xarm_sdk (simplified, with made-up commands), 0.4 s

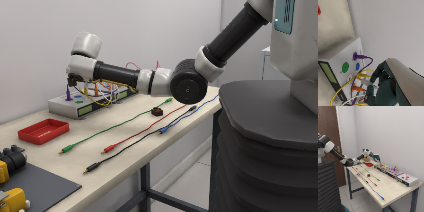R 548 -512 109, -26 -67 -69, 92 -38 2, 0, tips 18 35 106, 19 55 108, 7 45 62, -10 43 56, -22 42 51. Base. Camera 250 531 390, 5 -94 -33, -100 -5 -1
arm.set_servo_cartesian([547.8, -512.2, 109.1, 178.0, 46.2, 66.0])
arm.set_gripper_position(3)
arm.move_thumb(18.0, 34.8, 105.9)
arm.move_index(18.6, 55.1, 107.9)
arm.move_middle(6.5, 45.2, 62.5)
arm.move_ring(-10.0, 43.2, 56.1)
arm.move_little(-22.1, 41.9, 50.9)
base.move(0.0, 0.0, 0.0)

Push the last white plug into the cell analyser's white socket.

arm.set_servo_cartesian([550.4, -524.8, 101.1, 181.3, 60.9, 71.1])
arm.move_thumb(19.1, 43.9, 101.9)
arm.move_index(20.1, 46.6, 102.9)
arm.move_middle(6.5, 45.3, 62.4)
arm.move_ring(-10.0, 43.2, 55.1)
arm.move_little(-21.7, 41.8, 51.2)
base.move(0.0, -0.1, 0.0)
